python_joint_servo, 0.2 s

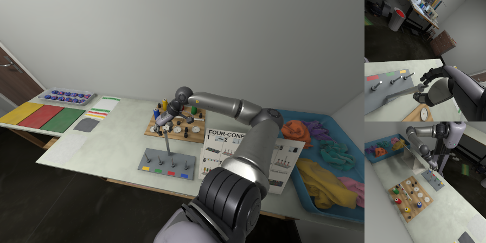R joints 150 91 33 117 113 64 140, 402 -245 253, 0 0 -100, 47 88 0, 28, tips 13 19 104, 20 60 105, 6 60 105, -8 34 55. Torso joints 826. Base. Head -45 49. Camera 104 -58 716, 46 -47 -75, -71 -70 0
arm.servo_j([2.610, 1.597, 0.583, 2.049, 1.969, 1.113, 2.444])
arm.gripper.move(0.028)
arm.move_thumb(0.013, 0.019, 0.104)
arm.move_index(0.020, 0.060, 0.105)
arm.move_middle(0.006, 0.060, 0.105)
arm.move_ring(-0.008, 0.034, 0.055)
torso.move(0.826)
base.move(0.000, 0.000, 0.000)
head.move(-0.791, 0.849)

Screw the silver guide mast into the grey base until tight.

arm.servo_j([2.472, 1.327, 0.584, 1.845, 2.355, 1.226, 1.803])
arm.gripper.move(0.029)
arm.move_middle(0.006, 0.059, 0.105)
